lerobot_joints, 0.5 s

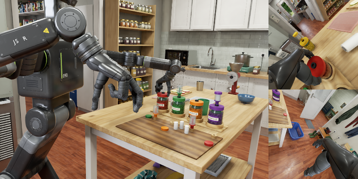R joints 71 81 -48 115 86 -77 18, 416 -363 316, 0 0 -100, 97 26 0, 91, tips 15 -6 124, 24 100 125, 6 100 125, -10 41 66, -21 39 60. L joints 78 57 -83 54 62 -112 137, 428 594 137, 0 -1 -100, 80 -59 0, 77, tips 15 -3 124, 24 -96 125, 6 -95 125, -10 -41 66, -21 -39 60. Torso joints 384. Base. Camera 596 -880 480, -24 95 -21, 97 25 3
{"right_j1.pos": 70.6, "right_j2.pos": 81.4, "right_j3.pos": -48.0, "right_j4.pos": 115.0, "right_j5.pos": 85.7, "right_j6.pos": -76.6, "right_j7.pos": 18.3, "right_grip.pos": 94, "right_thumb_x.pos": 14.8, "right_thumb_y.pos": -5.8, "right_thumb_z.pos": 124.3, "right_index_x.pos": 23.8, "right_index_y.pos": 99.7, "right_index_z.pos": 125.1, "right_middle_x.pos": 5.9, "right_middle_y.pos": 99.8, "right_middle_z.pos": 125.0, "right_ring_x.pos": -10.0, "right_ring_y.pos": 40.7, "right_ring_z.pos": 66.0, "right_little_x.pos": -21.1, "right_little_y.pos": 39.2, "right_little_z.pos": 59.9, "left_j1.pos": 78.1, "left_j2.pos": 56.6, "left_j3.pos": -82.9, "left_j4.pos": 53.9, "left_j5.pos": 62.4, "left_j6.pos": -112.1, "left_j7.pos": 137.1, "left_grip.pos": 80, "left_thumb_x.pos": 15.3, "left_thumb_y.pos": -3.2, "left_thumb_z.pos": 124.0, "left_index_x.pos": 23.8, "left_index_y.pos": -95.6, "left_index_z.pos": 125.2, "left_middle_x.pos": 6.0, "left_middle_y.pos": -95.1, "left_middle_z.pos": 125.2, "left_ring_x.pos": -9.8, "left_ring_y.pos": -40.6, "left_ring_z.pos": 66.4, "left_little_x.pos": -21.5, "left_little_y.pos": -38.7, "left_little_z.pos": 59.7, "t1.pos": 383.9, "forward.pos": 0.0, "left.pos": 0.0, "turn_left.pos": 0.0}

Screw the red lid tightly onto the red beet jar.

{"right_j1.pos": 70.6, "right_j2.pos": 81.3, "right_j3.pos": -48.0, "right_j4.pos": 114.9, "right_j5.pos": 85.6, "right_j6.pos": -76.7, "right_j7.pos": 18.3, "right_grip.pos": 95, "right_thumb_x.pos": 14.8, "right_thumb_y.pos": -6.1, "right_thumb_z.pos": 124.6, "right_index_x.pos": 23.8, "right_index_y.pos": 99.7, "right_index_z.pos": 125.1, "right_middle_x.pos": 6.3, "right_middle_y.pos": 100.3, "right_middle_z.pos": 125.0, "right_ring_x.pos": -10.1, "right_ring_y.pos": 40.7, "right_ring_z.pos": 65.7, "right_little_x.pos": -20.9, "right_little_y.pos": 39.2, "right_little_z.pos": 60.0, "left_j1.pos": 77.6, "left_j2.pos": 56.4, "left_j3.pos": -82.9, "left_j4.pos": 53.5, "left_j5.pos": 62.3, "left_j6.pos": -111.6, "left_j7.pos": 137.1, "left_grip.pos": 61, "left_thumb_x.pos": 17.3, "left_thumb_y.pos": -37.2, "left_thumb_z.pos": 120.2, "left_index_x.pos": 22.9, "left_index_y.pos": -74.4, "left_index_z.pos": 125.3, "left_middle_x.pos": 6.2, "left_middle_y.pos": -76.1, "left_middle_z.pos": 123.2, "left_ring_x.pos": -9.8, "left_ring_y.pos": -40.5, "left_ring_z.pos": 60.8, "left_little_x.pos": -20.0, "left_little_y.pos": -39.7, "left_little_z.pos": 54.9, "t1.pos": 383.8, "forward.pos": -0.1, "left.pos": 0.0, "turn_left.pos": 0.0}
